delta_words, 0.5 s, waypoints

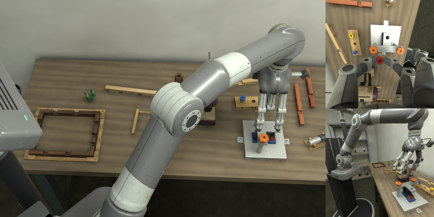R 333 1083 781, 1 100 -3, -5 -2 -100, 14, tips 0 -20 175, 30 94 176, 0 18 177, -30 98 176. Base. Camera 1282, -1 82 57, 100 1 0

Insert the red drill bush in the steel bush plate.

R right 48 down 45 near 34 ccw 15 close 14t500520491i500500500m500468484r500500500
